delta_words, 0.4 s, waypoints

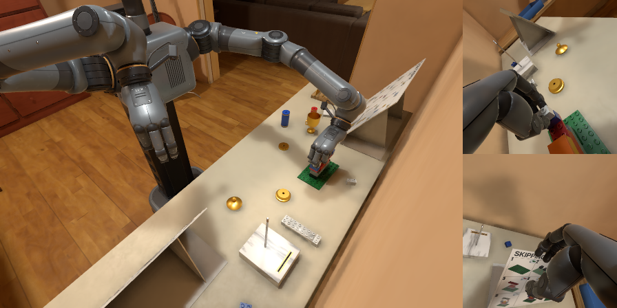R -163 346 384, 1 100 -1, 34 -1 -94, 44, tips 17 17 123, 26 77 124, 6 77 125, -13 40 66. L 267 639 591, -4 100 -5, 72 6 69, 9, tips 17 -34 123, 25 -60 124, 6 -59 125, -14 -43 56. Base. Camera 1512, -4 70 71, 100 6 0

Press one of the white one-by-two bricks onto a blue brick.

R right 0t500500500i500500500m500500500r500501499 L down 10 tipaway 0 close 9t505466483i498519491m500518490r500500500 B500500500
